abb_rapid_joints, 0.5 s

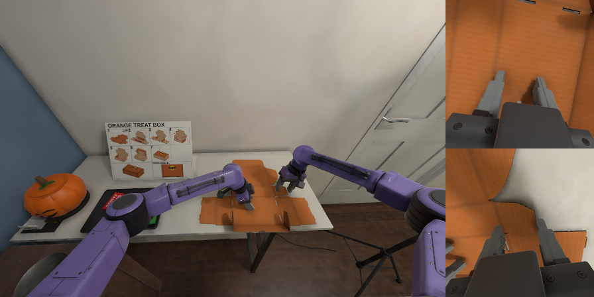R joints 94 53 68 82 -51 -83 51, 552 -312 36, -4 15 -99, -5 -99 -15, 50. L joints 71 5 93 71 -75 -73 -10, 498 -143 19, -2 -43 -90, -100 6 0, 45. Torso joints 742. Base. Camera 132 -3 648, 77 -3 -64, -4 -100 0
T_ROB_R: MoveAbsJ [94.4,53.5,67.9,81.9,-51.3,-83.3,51.0], vmax, fine, tool0;
T_ROB_R: g_MoveTo 49.7;
T_ROB_L: MoveAbsJ [71.3,4.6,92.6,70.6,-74.8,-73.5,-10.0], vmax, fine, tool0;
T_ROB_L: g_MoveTo 44.8;
Set_torso [742.2];
Set_base [0.0,0.0,0.0];

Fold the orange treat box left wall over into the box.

T_ROB_R: MoveAbsJ [91.7,53.8,69.3,79.7,-48.2,-80.1,45.5], vmax, fine, tool0;
T_ROB_L: MoveAbsJ [70.4,3.8,92.2,68.9,-74.9,-73.3,-11.4], vmax, fine, tool0;
T_ROB_L: g_MoveTo 45.2;
